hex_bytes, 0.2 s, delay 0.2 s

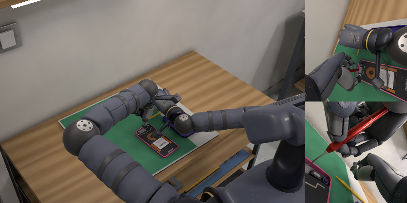R 18 960 1096, -26 64 73, -52 -72 45, 0, tips 35 65 102, 21 42 64, 5 40 64, -10 38 59, -22 38 55. L -8 947 946, -11 97 -22, 0 -22 -98, 0, tips 18 -36 107, 18 -57 108, 6 -45 63, -10 -43 56, -22 -42 51. Base. Camera 1796, 2 66 75, 100 -2 0

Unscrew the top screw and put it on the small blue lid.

800800800800800800FFF8008008008008008008008008008008008008008008008037EE80487E6F8C8DFFF800800800800800800800800800800800800800800800800800800
